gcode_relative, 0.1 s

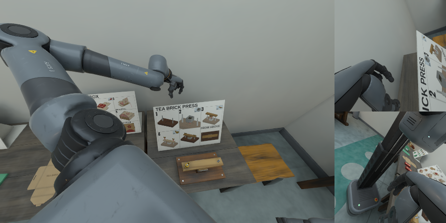R 304 -288 247, -1 1 -100, -66 75 1, 58, tips 17 9 123, 27 84 125, 6 84 124, -16 84 121. L 507 334 297, -1 -1 -100, -100 8 1, 26, tips 16 -17 123, 26 -76 125, 6 -44 75, -13 -40 67. Base. Head 41 50. Camera 108 50 724, 48 42 -77, 65 -76 0

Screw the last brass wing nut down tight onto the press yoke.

T1 G91 G1 X0.0 Y0.0 Z0.0 A0.0 B0.0 C0.0 S58.1
T2 G91 G1 X-3.4 Y20.5 Z-9.9 A0.0 B-0.2 C4.6 S25.9
